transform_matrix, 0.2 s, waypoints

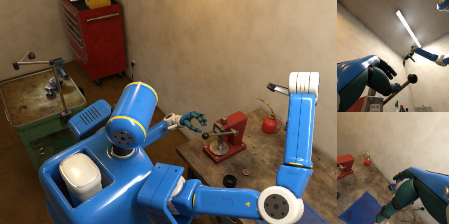R 517 -350 626, 0 0 -100, 100 0 0, 96, tips 15 -12 123, 21 106 124, 4 106 125. L 501 39 325, -11 -99 -3, -36 7 -93, 24, tips 14 -30 124, 20 -68 126, 4 -69 125. Base. Camera -276 -592 1254, 51 57 -64, 75 -67 1
right matrix: 0.000 1.000 0.000 0.517 1.000 0.000 -0.001 -0.350 -0.001 0.000 -1.000 0.626; gripper: 0.096; thumb: 0.015 -0.012 0.123; index: 0.021 0.106 0.124; middle: 0.004 0.106 0.125
left matrix: -0.926 -0.362 -0.108 0.501 0.091 0.065 -0.994 0.039 0.367 -0.930 -0.027 0.325; gripper: 0.024; thumb: 0.014 -0.030 0.124; index: 0.020 -0.068 0.126; middle: 0.004 -0.069 0.125
base: 0.000 0.000 0.000

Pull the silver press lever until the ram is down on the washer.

right matrix: 0.000 1.000 -0.001 0.517 1.000 0.000 0.000 -0.353 0.000 -0.001 -1.000 0.625
left matrix: -0.926 -0.363 -0.107 0.504 0.090 0.065 -0.994 0.061 0.367 -0.930 -0.027 0.325; gripper: 0.049; thumb: 0.015 -0.016 0.124; index: 0.021 -0.079 0.125; middle: 0.004 -0.080 0.125
